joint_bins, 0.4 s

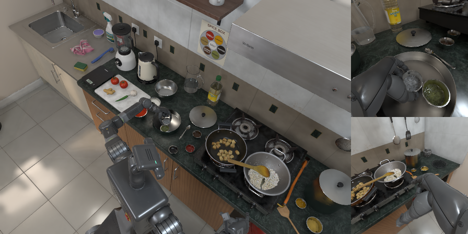R joints 3 63 60 141 89 -101 83, 299 -342 354, 40 58 -71, 82 -57 0, 72, tips 15 -12 123, 15 105 124, 6 44 75, -10 40 66, -22 39 60. L joints 11 57 0 82 90 -60 -5, 469 439 30, 0 -50 -87, -100 1 0, 36, tips 14 -11 124, 15 -79 126, 6 -45 62, -10 -43 56, -22 -41 51. Torso joints 293. Base. Camera -150 -412 1499, 38 46 -80, 81 -58 5

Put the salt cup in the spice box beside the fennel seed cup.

128 128 128 128 128 128 128 192 128 128 128 128 128 128 128 128 128 128 128 128 128 128 128 128 128 128 128 128 128 128 110 128 133 128 128 122 128 128 128 128 128 128 128 128 128 128 128 128 128 128
